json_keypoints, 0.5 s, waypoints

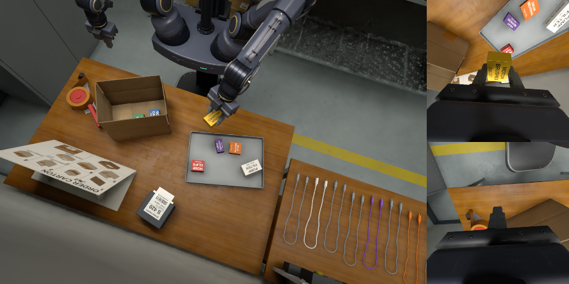R 282 -350 1022, 1 0 -100, 0 100 0, 0. L 494 201 1080, 32 -19 -93, 51 86 0, 44. Base. Camera 888 269 1937, -33 -4 -94, -30 95 6
{"right": {"points": [281.6, -349.5, 1142.3, 282.3, -359.7, 1022.3, 282.2, -339.7, 1022.3]}, "left": {"points": [455.7, 223.9, 1191.8, 510.4, 229.0, 1080.5, 477.9, 173.9, 1080.3]}, "base": [0.0, 0.0, 0.000]}

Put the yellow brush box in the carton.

{"right": {"points": [281.8, -349.3, 1142.3, 282.5, -359.5, 1022.3, 282.4, -339.5, 1022.3]}, "left": {"points": [493.2, 48.2, 1198.4, 541.6, 23.1, 1087.2, 487.6, -6.0, 1087.2]}}
